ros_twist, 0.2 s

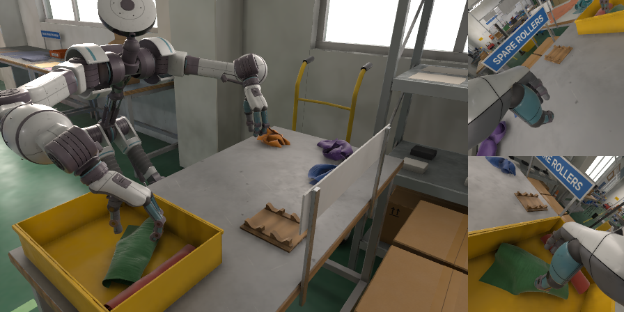R 890 -567 936, 0 0 -100, 86 52 0, 78, tips 21 9 154, 30 107 155, 5 107 155. L 807 58 1003, 0 0 -100, -91 42 0, 30, tips 21 -33 153, 29 -83 155, 6 -83 155. Base. Camera 1516 -961 1465, -56 71 -42, 78 62 1

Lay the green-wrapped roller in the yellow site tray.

right_twist: {linear: {x: -0.011, y: -0.022, z: -0.026}, angular: {x: 0.00, y: 0.00, z: 0.00}}
right_gripper: {position: 0.093}
right_thumb: {thumb_x: 0.000, thumb_y: -0.023, thumb_z: 0.000}
right_index: {index_x: 0.000, index_y: 0.022, index_z: 0.000}
right_middle: {middle_x: 0.000, middle_y: 0.022, middle_z: 0.000}
left_twist: {linear: {x: 0.000, y: 0.000, z: 0.000}, angular: {x: 0.00, y: 0.00, z: 0.00}}
left_gripper: {position: 0.030}
left_thumb: {thumb_x: 0.000, thumb_y: 0.000, thumb_z: 0.000}
left_index: {index_x: 0.000, index_y: 0.000, index_z: 0.000}
left_middle: {middle_x: 0.000, middle_y: 0.000, middle_z: 0.000}
cmd_vel: {linear: {x: 0.000, y: 0.000}, angular: {z: 0.00}}
